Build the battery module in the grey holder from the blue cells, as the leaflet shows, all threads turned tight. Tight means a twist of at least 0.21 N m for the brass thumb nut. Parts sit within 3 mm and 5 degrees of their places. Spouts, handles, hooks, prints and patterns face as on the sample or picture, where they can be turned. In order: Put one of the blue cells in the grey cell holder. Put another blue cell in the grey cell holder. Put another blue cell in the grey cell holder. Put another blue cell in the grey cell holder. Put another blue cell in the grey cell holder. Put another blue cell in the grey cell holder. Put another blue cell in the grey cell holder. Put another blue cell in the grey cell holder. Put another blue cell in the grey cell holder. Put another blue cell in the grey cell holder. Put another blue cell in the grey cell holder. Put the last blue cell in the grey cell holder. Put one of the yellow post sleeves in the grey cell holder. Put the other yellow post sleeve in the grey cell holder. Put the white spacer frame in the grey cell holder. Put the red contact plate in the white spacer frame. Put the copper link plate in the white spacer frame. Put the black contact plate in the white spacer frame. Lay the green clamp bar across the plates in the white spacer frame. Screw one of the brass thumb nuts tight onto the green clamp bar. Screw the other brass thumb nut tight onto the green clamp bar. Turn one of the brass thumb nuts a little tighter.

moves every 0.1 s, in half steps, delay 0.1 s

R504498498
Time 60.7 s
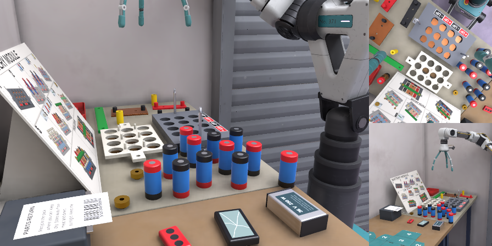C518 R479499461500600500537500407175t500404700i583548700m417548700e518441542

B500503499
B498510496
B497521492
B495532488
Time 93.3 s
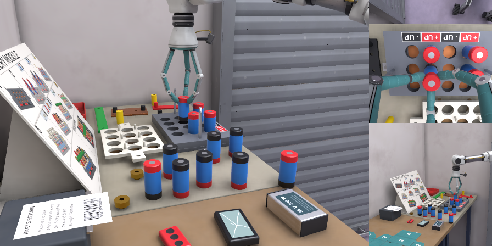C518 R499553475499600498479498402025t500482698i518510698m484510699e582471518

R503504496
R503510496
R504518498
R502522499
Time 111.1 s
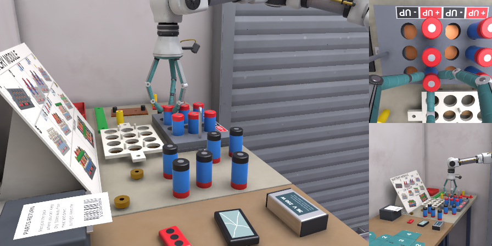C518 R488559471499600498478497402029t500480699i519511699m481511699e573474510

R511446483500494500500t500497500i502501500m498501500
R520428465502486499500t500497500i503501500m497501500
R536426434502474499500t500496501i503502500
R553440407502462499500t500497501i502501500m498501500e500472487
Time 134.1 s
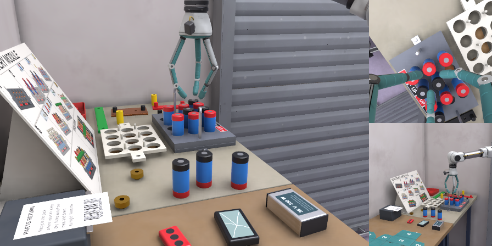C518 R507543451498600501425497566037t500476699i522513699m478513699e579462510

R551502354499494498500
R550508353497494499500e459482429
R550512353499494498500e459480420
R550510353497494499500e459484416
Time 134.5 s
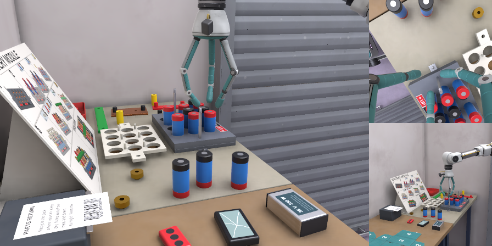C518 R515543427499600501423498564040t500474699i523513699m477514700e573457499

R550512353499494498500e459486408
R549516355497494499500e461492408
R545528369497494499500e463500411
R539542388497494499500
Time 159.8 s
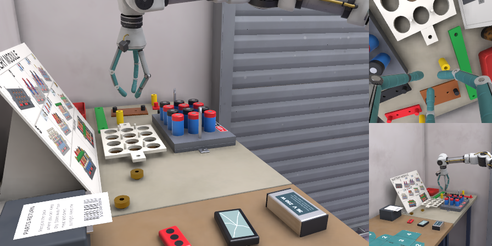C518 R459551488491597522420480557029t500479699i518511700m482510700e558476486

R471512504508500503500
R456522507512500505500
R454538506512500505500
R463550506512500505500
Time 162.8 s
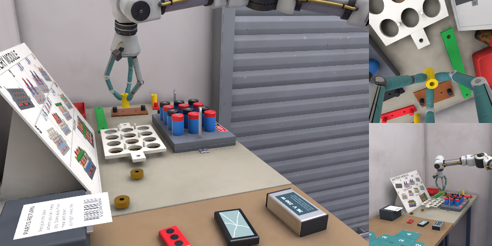C518 R456551485487594530422472556015t500487698i513508699m488506699e556478480

R606448413
R608452413499506498500
R607452411499506498500e531454525
R607452411499506498500e525456514
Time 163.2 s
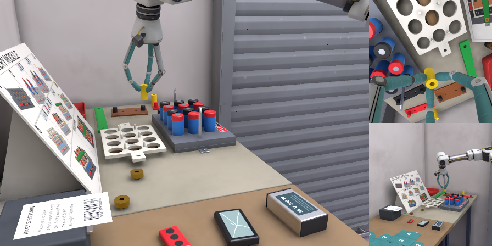C518 R474542471488594531424471558015t500487698i513508699m488506699e563466491

R606454409499506498500t500513496m522492492e525458509
R607454411499506498500e522460504
R605454412
R603456413499504498500
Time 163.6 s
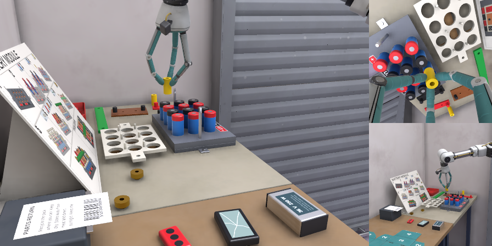C518 R491535456489594531426471561015t500487698i513508699m488507699e569458493

R597464418499504498500
R588476427499506498500
R565494446
R541506465e500492491
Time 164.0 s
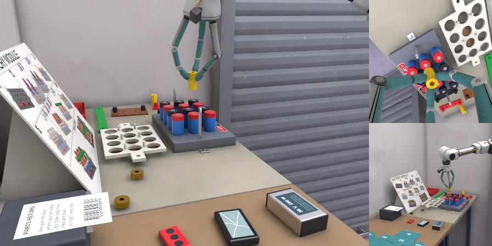C518 R507530443490594531427472563015t500487698i513508699m488507699e571452492

R520508483
R510504493
hold
hold
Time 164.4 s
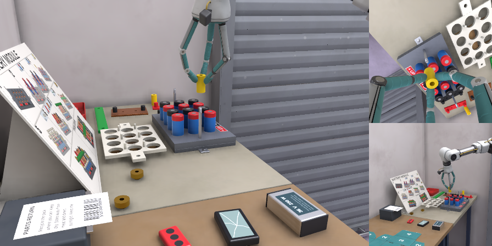C518 R511531440491595531428472563015t500487698i513508699m488507699e572450491

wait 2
Ri478488491m522493492
hold
R503498496
hold
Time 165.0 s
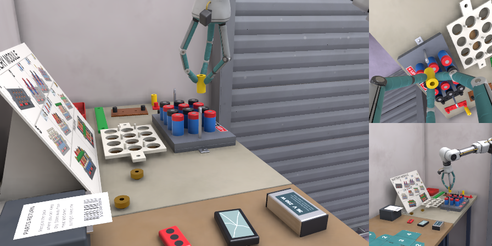C518 R511531440491595531428472563015t500487698i514508700m489508699e572450491

Rt500512496i477489490m521491492
hold
Ri475491490m520489492
Rt500509497i478494491m516490493
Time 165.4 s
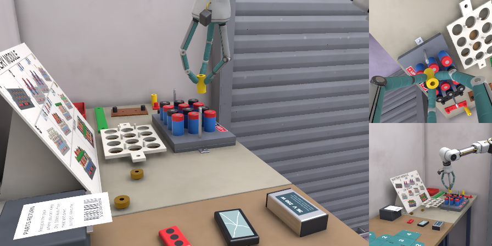C518 R511531440491595531428472563015t500487698i514506699m490510699e571450491

Rt500507498i481496493m513491495
R502504499498500501500i480495493
R503512501495500503500
R504524503488500506500i482493493m516493494
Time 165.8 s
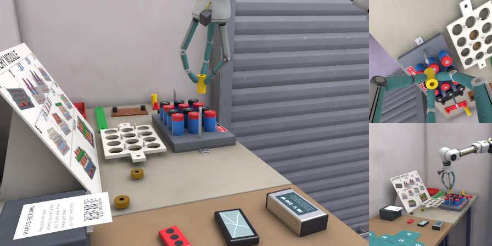C518 R511531440491595531428472563016t500487698i513508699m487508699e571451491

R503534505481500507500
R503532505481500507500i482491493m518494494
R502526504485500506500
R503514501t500508497i482490492m519494493
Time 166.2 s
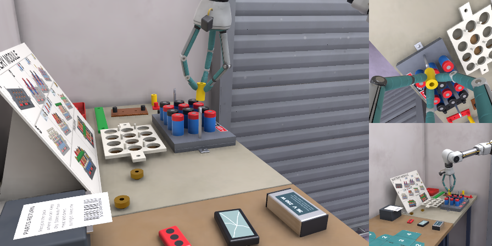C518 R511537440487597523429475566016t500487698i512509699m487507699e573454498

Rt500509497i481490492
Rm520494493
Ri480490492
Rt500510497m521493492
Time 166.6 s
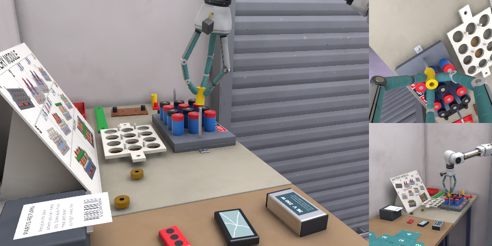C518 R511539440486597519429477566016t500487698i512508699m487508699e574456500

Ri479490491
R501498497502500499500i479489491m522492492
R500502496503500496500t500511497
R498508496504500495500i478489490m523492491
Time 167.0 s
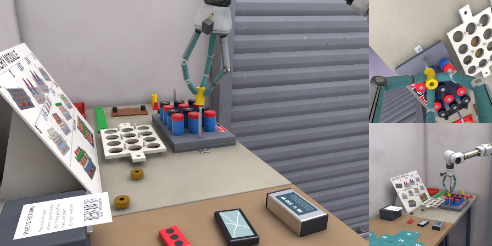C518 R511539440486597519429477566016t500487698i512508699m488508699e574456500

R500518496t500512496
R501528497i477489490
R502536499m523491491
R504550498e490522503
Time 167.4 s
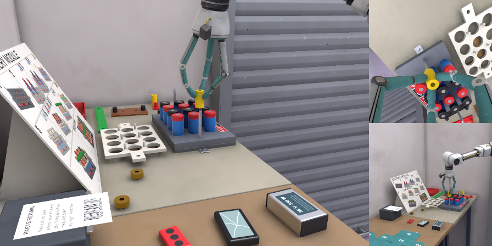C518 R510541440488597521429477566015t500488697i513509699m489510699e572457498

R504568500t500508498m521488491e488526502
R503574501e488528504
R502560499e488528502
R504550498t500510497i476487490m523494491e490524503
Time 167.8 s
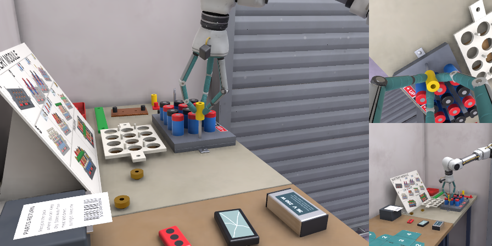C518 R510552440488597521428477566015t500488698i512509699m488506699e570460498

R502542499i477487490
R502534499
R501528497
R501522497
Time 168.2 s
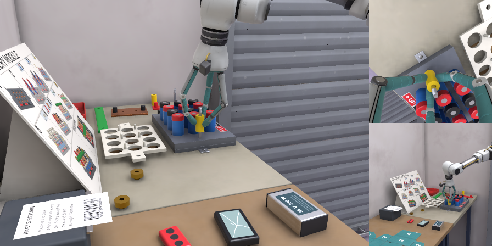C518 R510559440488597521428477566015t500488698i512509699m488507699e569463498

hold
Ri478486490m524495491
hold
hold
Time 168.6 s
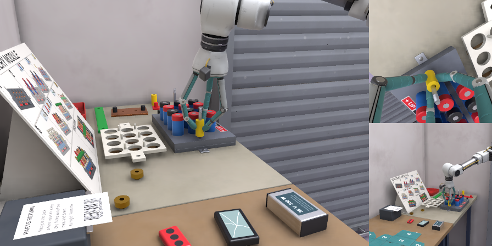C518 R510562440488597521428477566015t500488698i513509699m488507699e568465498

Rt500505499i488493496m512497496
R501496497t500501500i499500500m500499500
Rt500499500i500501500m499500500
R502494499t500498500i501501500m499501500
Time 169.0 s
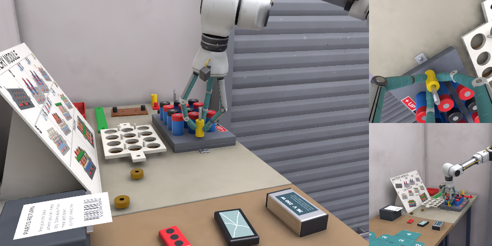C518 R510562440488597521428477566017t500487699i513510699m486507700e568465498

R502482499t500498500i502501500m499501500
R504466498t500497500i502501500m499502500
R504434498i502501500m498502500
R501404502i501500500e521464505
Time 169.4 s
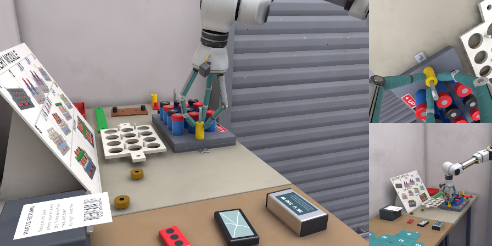C518 R510559440488597521428477566022t500484699i515511699m485509700e568464498

R495382516500502500500t500497501i502500500m497501500e530454509
R488378538500504500500t500497501m498501500
R477404573498508501500t500497501i502500500
R465440606498512501500t500498500
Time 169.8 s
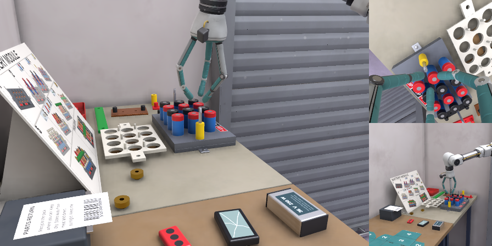C518 R509540444488597521429477567028t500480699i517511699m482510700e573457500

R456480629498514501500e530524554
R453506639499516503500e528532553
R453518639501516502500e525534548
R454522641501516502500e520540544
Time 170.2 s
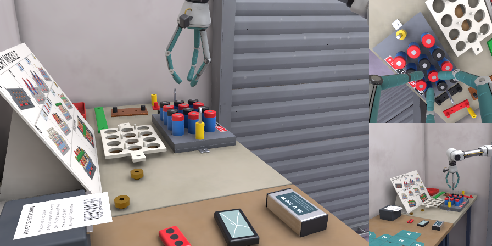C518 R501537465489597520435478573029t500479699i518511700m482510700e579459509

R451522640499514503500e514538536
R451524640499514503500e511538530
R451522640500514504500e506538524
R454522641500516504500e497548520
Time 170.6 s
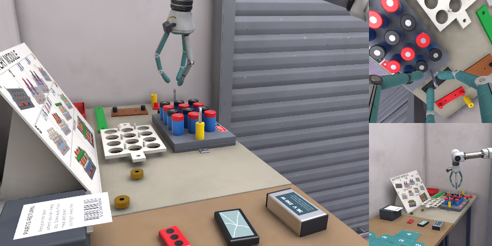C518 R492541489490598520442478578029t500479699i518511700m482510700e582465515

R453522639502516504500
R454522641501516502500
R453522639500514504500
R453522639500514504500
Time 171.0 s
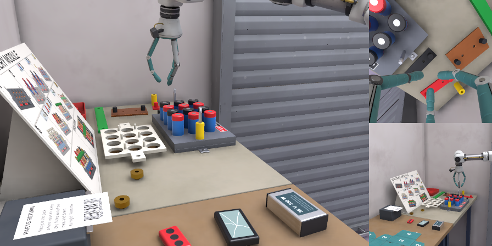C518 R484545513491598520450478584029t500479699i518511700m482510700e581472518

R453526639500514504500e455528465
R455532634502516504500
R459546616502514504500
R469560593502510504500
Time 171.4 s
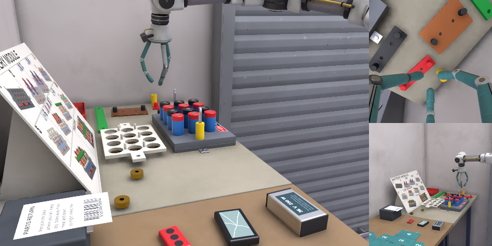C518 R475551537492598520458478588029t500479699i518511700m482510700e575477513

R481562559
R493550531
R503528510501502502500
hold
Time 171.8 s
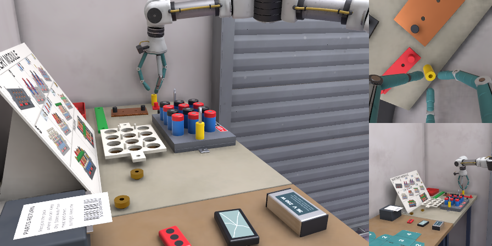C518 R471561547492598520461478589029t500479699i518511700m482510700e567485506

hold
hold
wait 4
R508494494
R511494494
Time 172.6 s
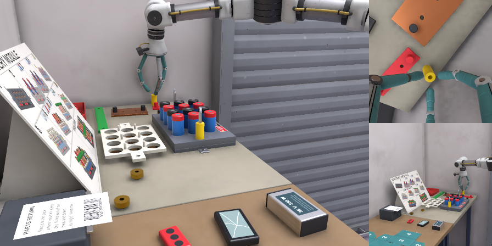C518 R471562547491598520461478590029t500479699i518511700m482510700e567486506

hold
hold
hold
hold
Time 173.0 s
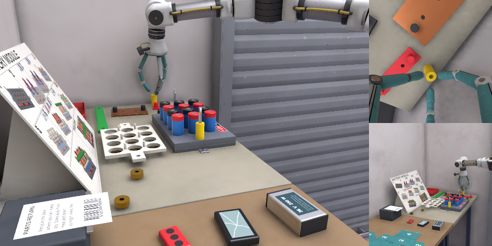C518 R471562547491597520461478590029t500479699i518511700m482510700e568486507

R504508498
R502520499
R500530500
R502530499t500502500i498498500m503498500
R505522497t500508500i496497500m505497500
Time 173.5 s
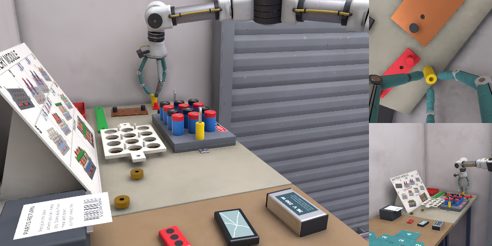C518 R471564547492598520461478590029t500479699i518511700m482510700e567488506

Rt500505500
R507502496t500505500i496497500m505497500
Rt500500501i496497500m504498500
Rt500506498i493496497m507496497
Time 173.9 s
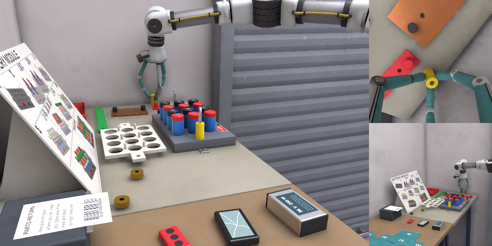C518 R471568548491598520461478590020t500485699i515509700m486508700e566489505

R506496495500498500500t500512496i485492494m515492494
R506486495t500517493i479488491m521488490
R508468494500494500500
R512438485500480500500i479488491e520468517
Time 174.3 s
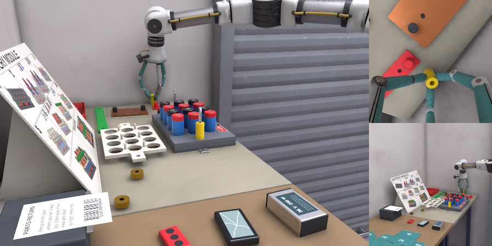C518 R471568547491598520461478589016t500487699i514508699m488507699e566489505

R520416474501460502500t500514495m519489492e539452545
R529404456500428500500e567446564
R537406440500398500500e579458574
R540420430500378500500e576478569
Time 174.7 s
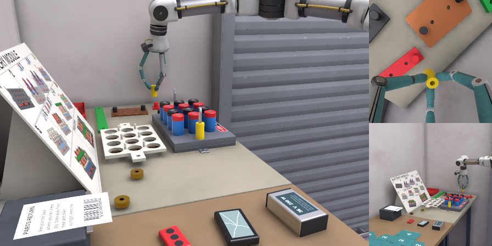C518 R472556544487597518444477579015t500487698i514508699m488507699e574481513

R540434425500370500500e568488557
R540446425500368500500
R537452424499366498500
R536454423499366498500
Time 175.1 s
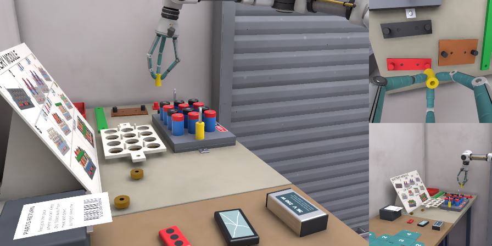C518 R478545531478597506405477522015t500487698i514508699m488507699e587478524

R535456423499366498500e500494500
R533456424500366500500e489490492
R532454423500366500500i479487491m520490492e479484482
R532454423500366500500e468484474
